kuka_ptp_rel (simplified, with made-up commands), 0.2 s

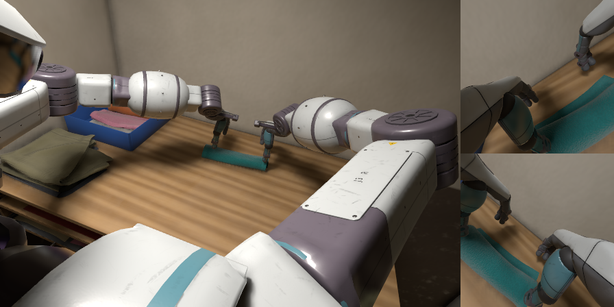R joints 113 29 -120 73 81 -28 40, 923 -107 70, 4 10 -99, 95 30 6, 88, tips 21 4 153, 30 112 155, 6 112 154. L joints 100 27 -95 76 48 -63 66, 914 91 71, 4 7 -100, -100 -8 -4, 88, tips 21 -3 153, 30 -112 155, 6 -112 154. Torso joints 518. Base. Camera 18 -248 683, 77 24 -58, 36 -93 9

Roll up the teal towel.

R: PTP_REL {A1 -0.34, A2 0.74, A3 0.47, A4 0.49, A5 0.94, A6 0.82, A7 -2.12}
R: GRIP(87.5)
L: PTP_REL {A1 -0.02, A2 0.06, A3 -0.32, A4 1.41, A5 -1.74, A6 -1.93, A7 2.46}
